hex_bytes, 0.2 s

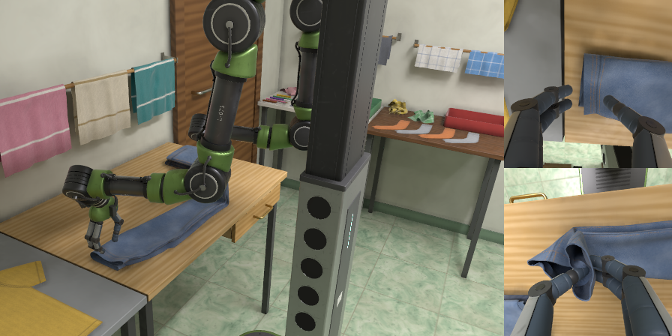R -112 718 1489, 2 100 4, -46 4 -89, 0, tips 0 -6 141, 12 7 144, -12 8 144. L -390 757 1112, 0 100 0, 46 0 89, 45, tips 0 31 145, 12 -31 146, -12 -31 147. Base. Camera 1631, 2 41 91, 100 -5 0

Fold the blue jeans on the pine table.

802851810800800800FFF800800800800800800800800800800800800800800800A45800800800800800800800800800800800800
